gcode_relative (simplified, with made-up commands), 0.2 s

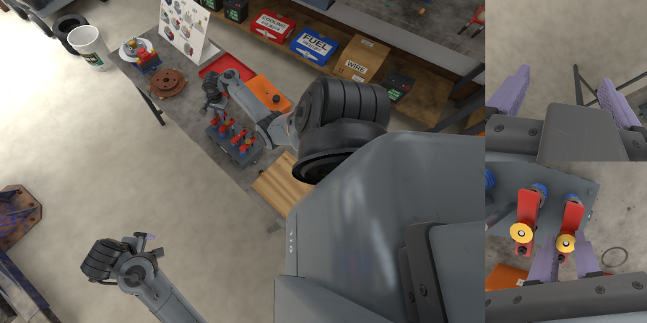R 331 -630 170, 0 -1 -100, 97 -25 0, 25. L 463 -7 302, 0 0 -100, 0 -100 0, 94. Base. Head -85 68. Camera 165 -57 1020, 3 -37 -93, -100 -9 0

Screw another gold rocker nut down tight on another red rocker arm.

T1 G91 G1 X0.0 Y0.0 Z0.0 A0.1 B0.2 C-1.0 S35.2
